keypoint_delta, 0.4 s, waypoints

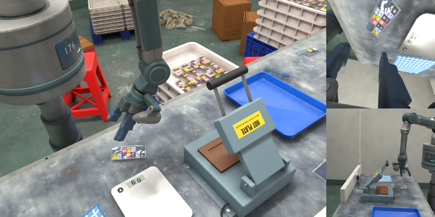R -177 627 622, -51 84 -21, 42 3 -91, 72. Camera 762, -4 64 77, 100 6 0

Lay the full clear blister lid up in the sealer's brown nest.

R544577492491481543419463526
